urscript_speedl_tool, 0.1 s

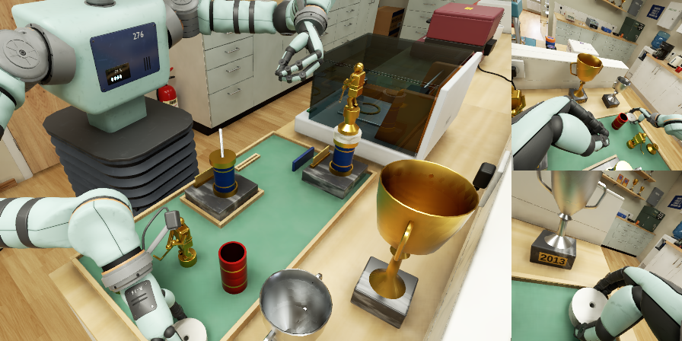R -104 464 222, 34 94 6, 32 -5 -95, 50, tips 12 9 104, 18 72 106, 3 72 105. L 49 208 576, -75 48 -45, -63 -33 71, 0, tips 12 -34 104, 18 -42 105, 3 -40 105. Camera 1351, 0 60 80, 100 1 0

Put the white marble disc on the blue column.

speedl(in_tool([0.000, 0.000, 0.000, 0.00, 0.00, 0.00]), a=5) # right
rq_move(146) # right
set_thumb([-0.003, -0.056, 0.031]) # right
set_index([0.000, 0.048, 0.010]) # right
set_middle([-0.002, 0.011, 0.005]) # right
speedl(in_tool([0.000, 0.000, 0.000, 0.00, 0.00, 0.00]), a=5) # left
rq_move(255) # left
set_thumb([0.000, 0.000, 0.000]) # left
set_index([0.000, 0.000, 0.000]) # left
set_middle([0.000, 0.000, 0.000]) # left
